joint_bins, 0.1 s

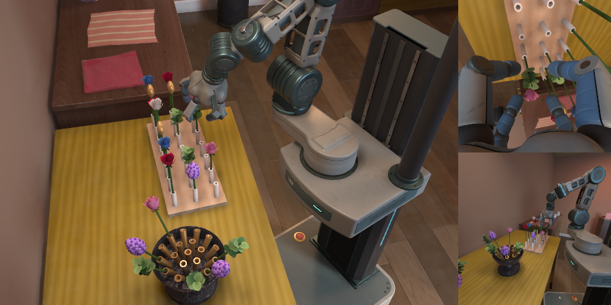R joints 88 -88 -18 144 36 45 39, 277 -317 1001, 6 -42 -91, 38 -83 41, 62, tips 0 -41 158, 40 0 158, 0 40 157, -40 0 158. Torso joints 595. Base. Camera 771 571 1847, -39 -58 -71, -83 56 0

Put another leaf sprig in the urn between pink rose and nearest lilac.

131 133 131 131 124 121 128 98 128 128 128 128 128 128 128 128 128 128 128 128 128 128 128 128
